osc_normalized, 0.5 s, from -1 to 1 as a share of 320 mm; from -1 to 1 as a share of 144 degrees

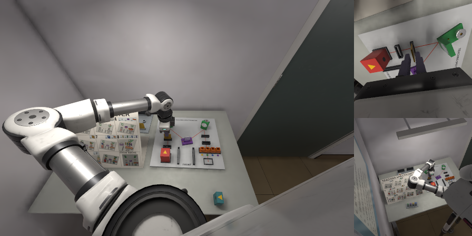R 643 -113 88, 0 -1 -100, 93 -38 0, 14. Base. Head -20 48. Camera 244 -27 655, 63 -23 -74, -34 -94 0

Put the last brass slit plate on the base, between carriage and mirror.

[0.000, 0.001, 0.016, 0.000, 0.000, 0.000, 0.74, 0.000, 0.000, 0.000, 0.000, 0.000]
